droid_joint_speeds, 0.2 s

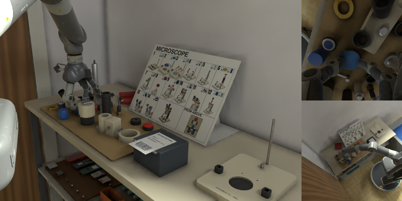R joints -59 60 11 65 -29 63 11, 357 639 43, 1 2 -100, 72 69 2, 34, tips 0 -31 175, 30 112 167, 0 26 177, -30 112 167. Torso joints 730. Base. Camera 225 -547 473, 33 88 -34, 94 -35 1

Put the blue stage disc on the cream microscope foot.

[0.00, -0.19, 0.00, 0.03, -0.02, 0.18, -0.08, 0.88, 0.000, 0.011, -0.004, 0.000, -0.006, 0.004, 0.000, -0.008, -0.005, 0.000, -0.006, 0.004, 0.000, 0.000, 0.000, 0.00]
